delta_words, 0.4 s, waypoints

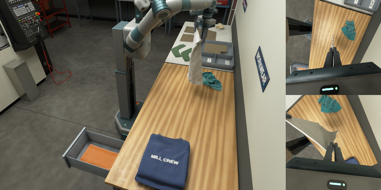R 423 577 1318, 0 100 1, 48 0 -88, 9. L 413 563 1505, 0 100 0, 100 0 5, 4. Base. Camera 1941, -1 63 77, 100 2 0

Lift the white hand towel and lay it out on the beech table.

R near 2 tipaway 0 close 4 L right 1 away 1 tipaway 0 open 1 B500500500
